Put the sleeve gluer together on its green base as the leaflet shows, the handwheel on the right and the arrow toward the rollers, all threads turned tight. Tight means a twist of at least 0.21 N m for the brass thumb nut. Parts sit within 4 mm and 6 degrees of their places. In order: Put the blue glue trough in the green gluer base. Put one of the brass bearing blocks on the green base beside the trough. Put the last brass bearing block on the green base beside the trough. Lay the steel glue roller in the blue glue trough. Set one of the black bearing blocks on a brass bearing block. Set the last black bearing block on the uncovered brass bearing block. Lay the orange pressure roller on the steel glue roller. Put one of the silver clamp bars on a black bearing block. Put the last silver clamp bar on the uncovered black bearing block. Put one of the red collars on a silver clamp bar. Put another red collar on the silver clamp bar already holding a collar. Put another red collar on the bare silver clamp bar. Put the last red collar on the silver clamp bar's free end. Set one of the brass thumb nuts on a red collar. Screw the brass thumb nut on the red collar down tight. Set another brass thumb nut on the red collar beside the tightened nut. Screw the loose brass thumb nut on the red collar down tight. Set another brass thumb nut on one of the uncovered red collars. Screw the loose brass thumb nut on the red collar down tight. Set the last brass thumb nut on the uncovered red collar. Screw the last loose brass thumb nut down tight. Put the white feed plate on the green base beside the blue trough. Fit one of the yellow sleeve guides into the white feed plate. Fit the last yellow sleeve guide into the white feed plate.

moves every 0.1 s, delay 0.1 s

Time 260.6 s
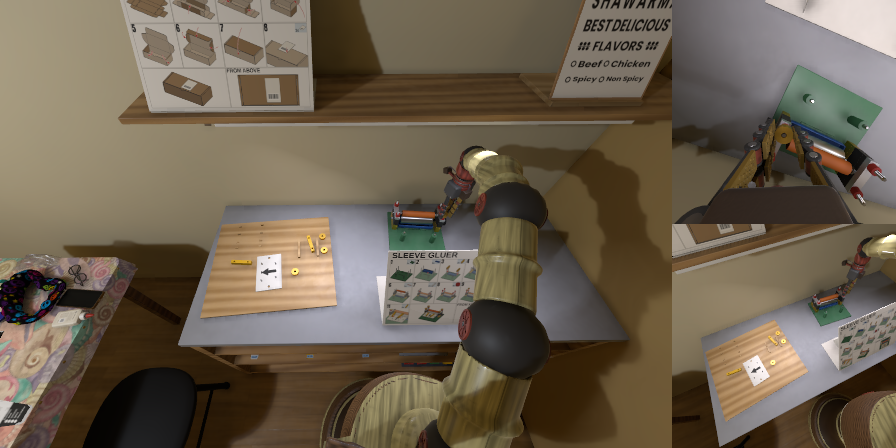C553 R616700417500600500405500470027e582588324

R498498499500536501500
hold
hold
hold
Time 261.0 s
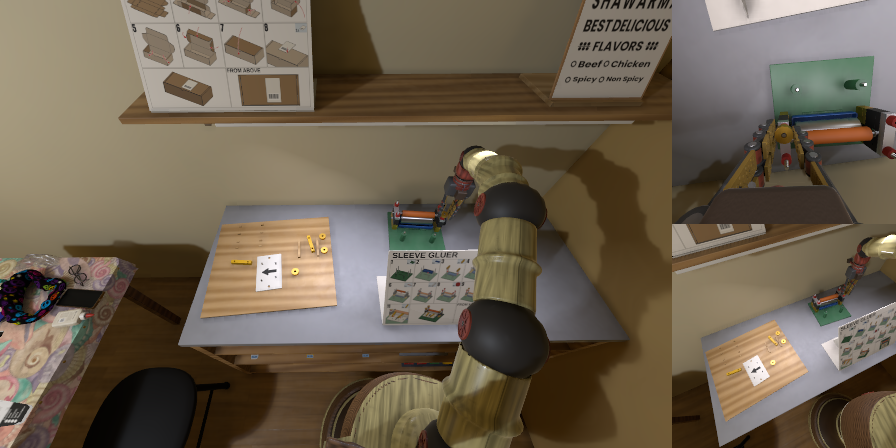C553 R616700417500600499401500512027e582588324

R498498499500500501510
R498498499500500501509
hold
hold
hold
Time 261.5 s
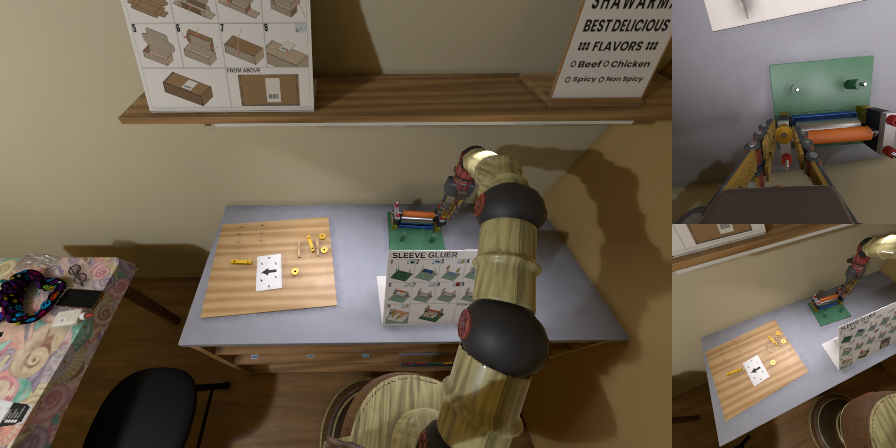C553 R615700417500600499401500512028e582588325

hold
hold
hold
R500498498501487500500
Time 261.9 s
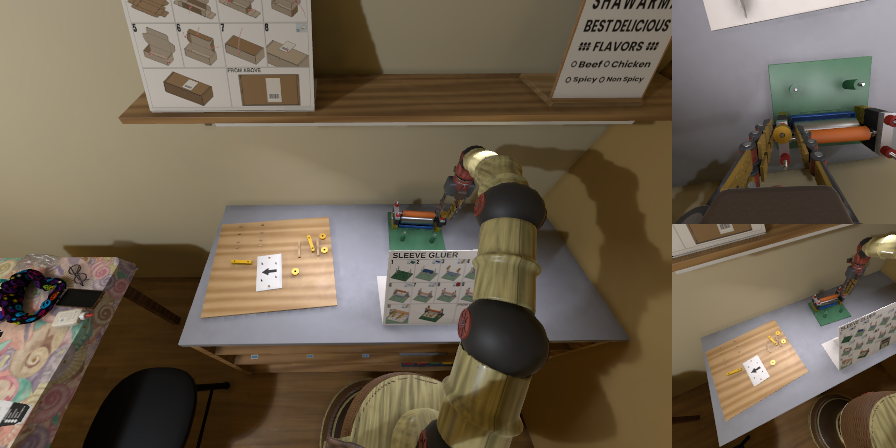C553 R615700417499600499401500512036e583589325

R500498498501466499500
R500497498500449499500
R500498498499442500500
R500499499500441500500
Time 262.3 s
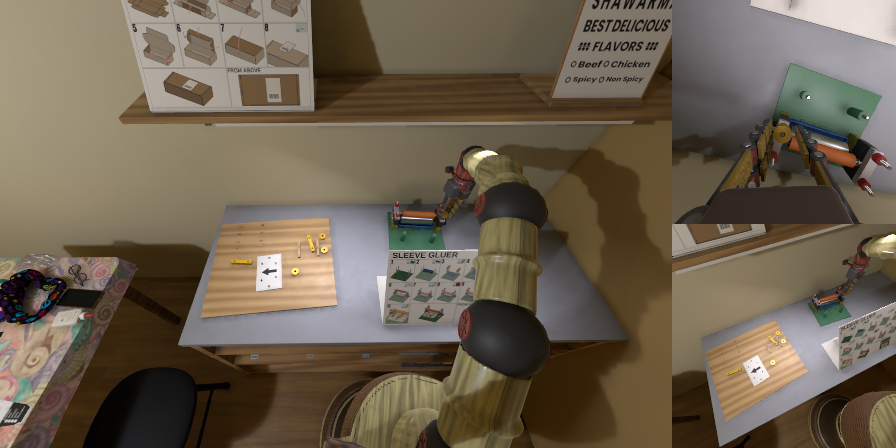C553 R615699417500600500407500462036e582588324

R500499499500442500500
R500498499500442499500
R500498498500442499500
R500498498500441500500
